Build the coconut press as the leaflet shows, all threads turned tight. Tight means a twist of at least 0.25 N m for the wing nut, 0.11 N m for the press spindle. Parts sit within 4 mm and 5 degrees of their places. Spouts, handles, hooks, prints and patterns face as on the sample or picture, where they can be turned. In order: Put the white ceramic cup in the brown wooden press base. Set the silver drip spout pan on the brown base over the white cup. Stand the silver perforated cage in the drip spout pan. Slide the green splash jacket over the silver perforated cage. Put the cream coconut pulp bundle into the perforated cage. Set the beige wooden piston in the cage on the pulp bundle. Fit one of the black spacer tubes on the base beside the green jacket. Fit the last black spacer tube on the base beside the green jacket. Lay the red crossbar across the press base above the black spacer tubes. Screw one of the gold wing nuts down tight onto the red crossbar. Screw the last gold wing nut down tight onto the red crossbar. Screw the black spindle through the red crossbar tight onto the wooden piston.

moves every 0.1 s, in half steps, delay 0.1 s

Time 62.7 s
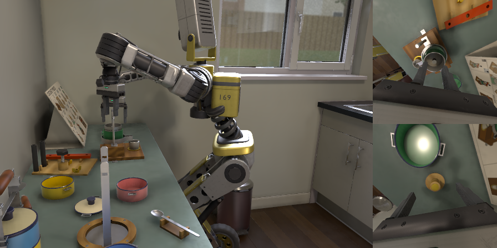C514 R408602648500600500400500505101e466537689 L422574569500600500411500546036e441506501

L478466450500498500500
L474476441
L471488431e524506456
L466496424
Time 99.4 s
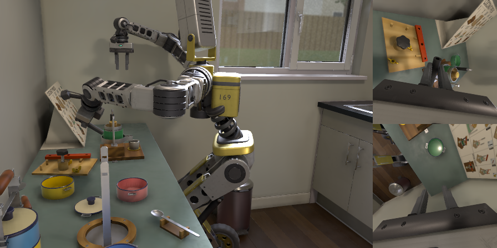C514 R418535652500600500400500502036e478501687 L408573531463566565531442576016e487537455

L513466518508524528500
L514468519510526527500
L516468521510526527500
L517470523508526528500
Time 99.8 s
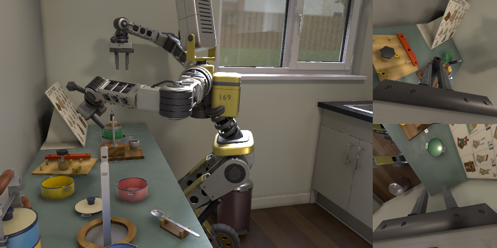C514 R418535652500600500400500502036e478501687 L411566535464554576555446564016e491538454

L515470524508526528500
L516472525508526528500
L518472524510526527500
L518472524510526527500
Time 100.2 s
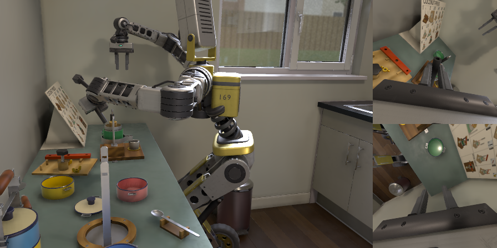C514 R418535652500600500400500502036e478501687 L415560540470541586577457547016e492538454

L518474524508524528500
L519474526508524528500
L520474528508526528500
L519476526508526528500
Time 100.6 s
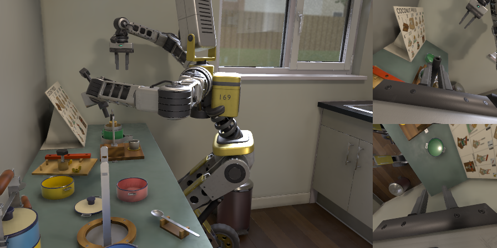C514 R418535652500600500400500502036e478501687 L419554545478531593590469532016e491538454

L520478525510526527500
L522480527510526527500
L523484528507524526500
L523488528506522525500
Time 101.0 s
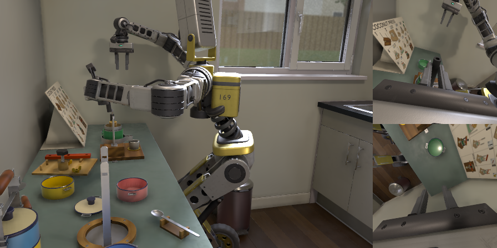C514 R418535652500600500400500502036e478501687 L424549552493520598599490509016e486537455

L520500525506516517500
L513518518
L506524510501502502500
L502516503
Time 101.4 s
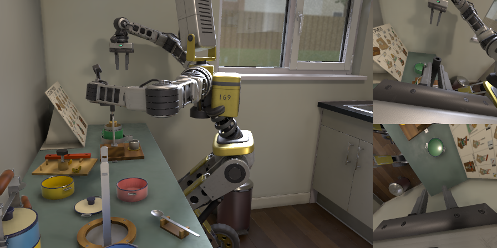C514 R418535652500600500400500502036e478501687 L427550556500517599600500500016e483537456

hold
L500502500
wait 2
L502508499
L502516499498500501500
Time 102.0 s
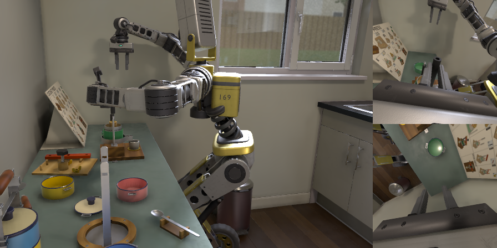C514 R418535652500600500400500502036e478501687 L427552557501517599600500499016e482538456

L500520500
L500522500
L500522500
L500520500
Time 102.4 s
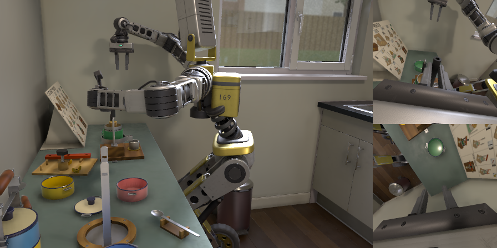C514 R418535652500600500400500502036e478501687 L428556557501517598600500499016e482538456

L500514500
L500510500
hold
hold
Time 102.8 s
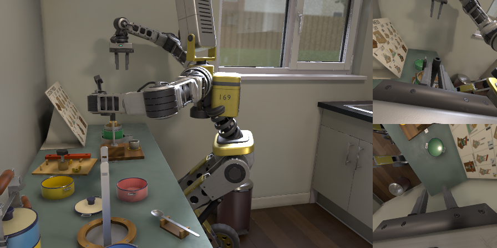C514 R418535652500600500400500502036e478501687 L428559557501517598600500499016e482538456

L500500500
hold
L500502500
L500514500
L500530500
L500554500
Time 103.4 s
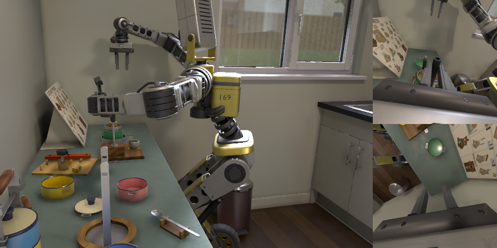C514 R418535652500600500400500502036e478501687 L428562557501517598600501499016e481539456

L500574500
L500580500
L500576500
L500560500
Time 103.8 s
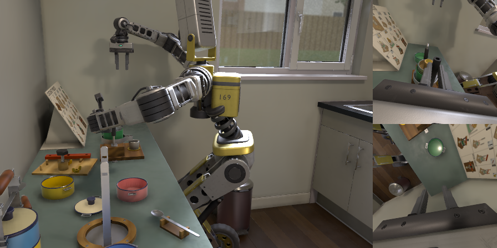C514 R418535652500600500400500502036e478501687 L428577557501517599600500499016e478541458

L500542500
L500524500
L500510500
hold
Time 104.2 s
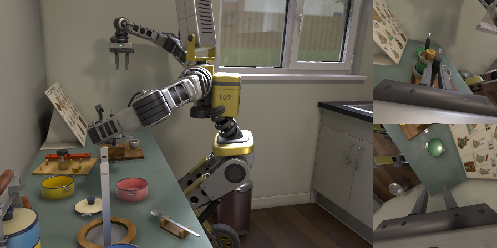C514 R418535652500600500400500502036e478501687 L428585557501517598600501499016e475544459

hold
L500502500500500500528
hold
hold
hold
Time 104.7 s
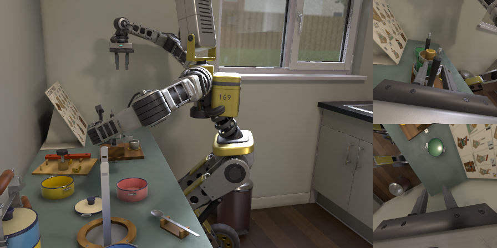C514 R418535652500600500400500502036e478501687 L428585557501517599600500499044e475544459

L498498494
L500496481498502501500
L499496472492506505500
L496500472484516512500
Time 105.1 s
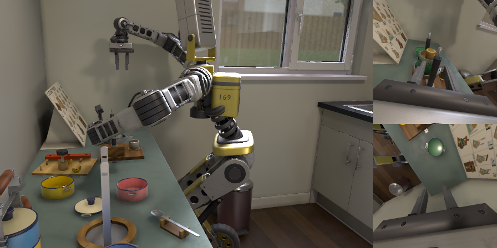C514 R418535652500600500400500502036e478501687 L428585556501517598600501499044e476543459

L490504476478522518500
L481508481477524519500
L476510484477524519500e464486513
L474512488477524519500
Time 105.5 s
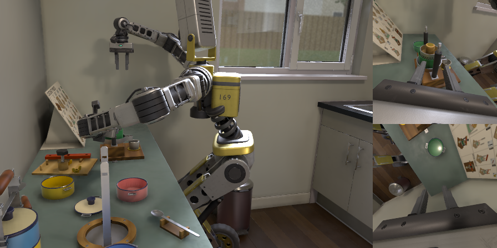C514 R418535652500600500400500502036e478501687 L425586549512532594598512484044e474542459

L472512494477522519500
L472514497477522519500
L472514497477524519500
L472514497478524518500
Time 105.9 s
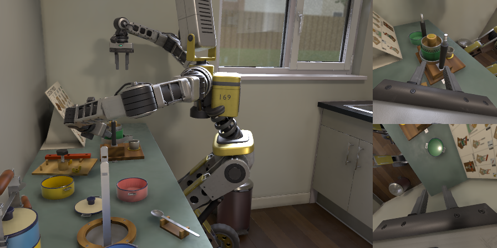C514 R418535652500600500400500502036e478501687 L419588548521550584591521464044e465539464

L471512495478522518500
L471514495478522521500
L470514498478524521500
L470514498477524519500
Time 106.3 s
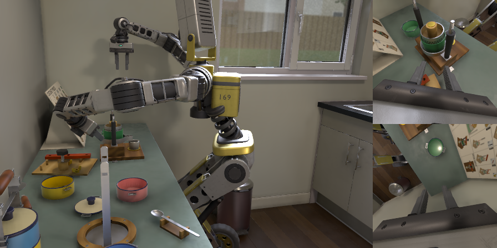C514 R418535652500600500400500502036e478501687 L413591547526567570579526445044e457537470

L470514498477522519500
L470514498477522519500
L470514498477522519500
L467512497477524519500
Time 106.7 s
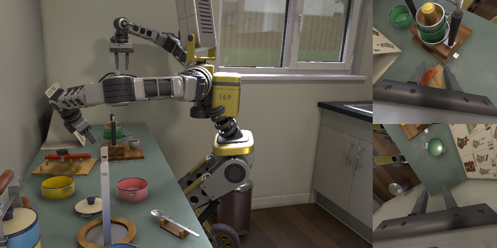C514 R418535652500600500400500502036e478501687 L406594546526581552564526427044e449535477

L467512497477524519500
L467512497477522519500
L467512497477522519500e478482533
L467514497477524519500e479480534
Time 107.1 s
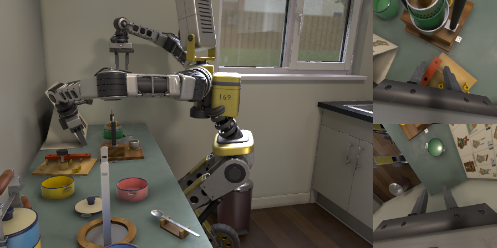C514 R418535652500600500400500502036e478501687 L399597546521592533546520414044e443532484

L467512497478524521500
L467512497480522520500
L466512498478522518500
L466512498477524519500
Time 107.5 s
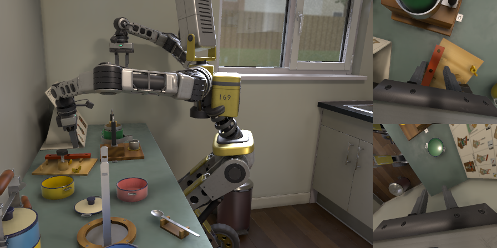C514 R418535652500600500400500502036e478501687 L392600545511598514528510404044e439529491

L471516499482518516500
L478522499491510508500
L486522500
L494514502498500501500
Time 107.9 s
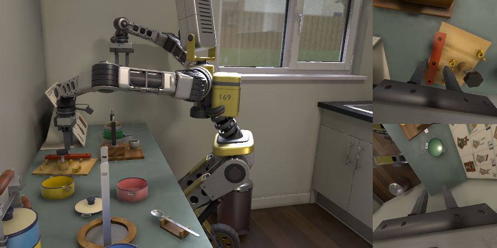C514 R418535652500600500400500502036e478501687 L386603545501600501514501401044e436529497

hold
hold
hold
L500514500
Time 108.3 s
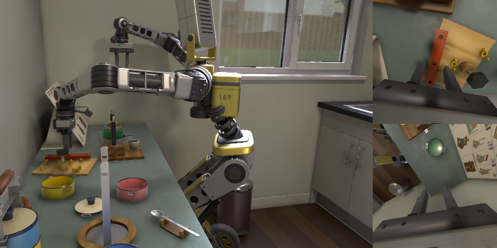C514 R418535652500600500400500502036e478501687 L385605545500600499514499401044e435529498

L500526500
L500532500
L500530500
L500522500
